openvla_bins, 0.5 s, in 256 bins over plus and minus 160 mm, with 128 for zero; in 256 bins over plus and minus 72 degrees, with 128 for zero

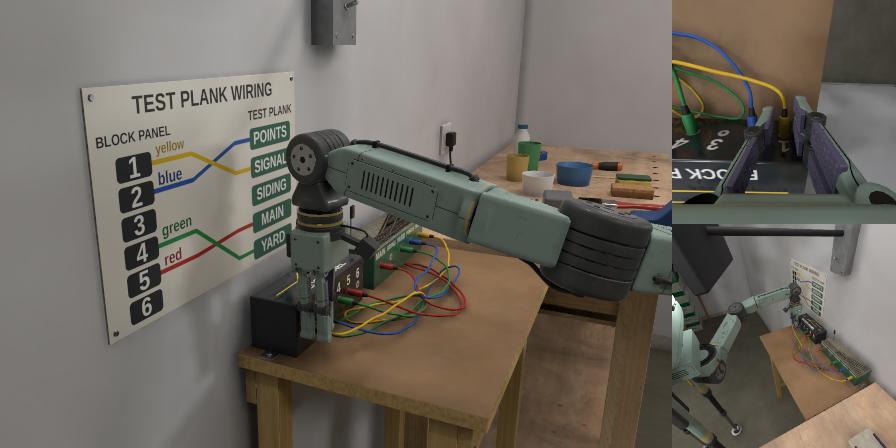R -21 144 897, 0 96 28, -42 25 -87, 22. Base. Camera 1304, 0 -96 -28

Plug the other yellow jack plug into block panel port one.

142 105 126 128 128 128 136 128 128 128
